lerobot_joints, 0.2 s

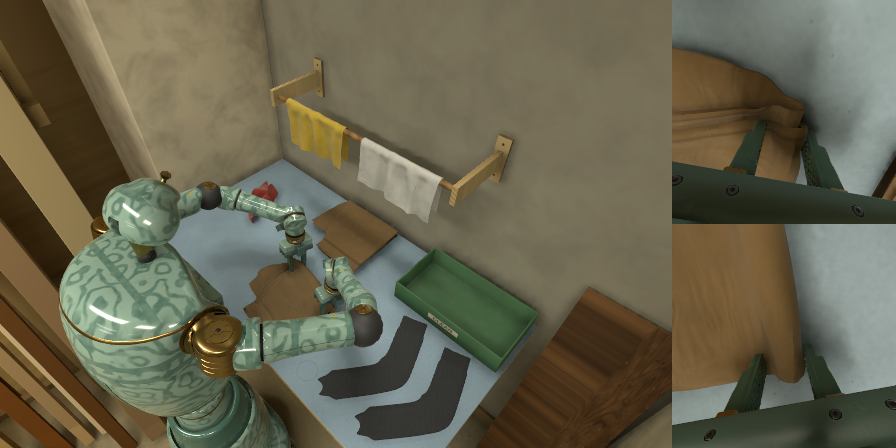R joints 88 38 -110 97 -110 72 -37, 449 -164 21, -8 16 -98, 96 -25 -12, 41. L joints 83 13 -100 68 -112 86 -75, 502 46 18, -15 -11 -98, 96 -25 -12, 39. Torso joints 351. Base. Camera -68 -716 1158, 51 50 -70, 68 -73 -2
{"right_j1.pos": 88.4, "right_j2.pos": 38.5, "right_j3.pos": -109.8, "right_j4.pos": 97.1, "right_j5.pos": -110.1, "right_j6.pos": 71.6, "right_j7.pos": -37.2, "right_grip.pos": 37, "left_j1.pos": 82.6, "left_j2.pos": 12.8, "left_j3.pos": -100.4, "left_j4.pos": 67.6, "left_j5.pos": -111.6, "left_j6.pos": 86.2, "left_j7.pos": -75.3, "left_grip.pos": 35, "t1.pos": 351.0, "forward.pos": 0.0, "left.pos": 0.0, "turn_left.pos": 0.0}

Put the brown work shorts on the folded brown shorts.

{"right_j1.pos": 88.4, "right_j2.pos": 38.5, "right_j3.pos": -109.9, "right_j4.pos": 97.8, "right_j5.pos": -110.4, "right_j6.pos": 71.5, "right_j7.pos": -36.4, "right_grip.pos": 31, "left_j1.pos": 82.5, "left_j2.pos": 13.2, "left_j3.pos": -100.5, "left_j4.pos": 68.7, "left_j5.pos": -111.9, "left_j6.pos": 85.9, "left_j7.pos": -74.5, "left_grip.pos": 31, "t1.pos": 350.9, "forward.pos": 0.0, "left.pos": 0.0, "turn_left.pos": 0.0}
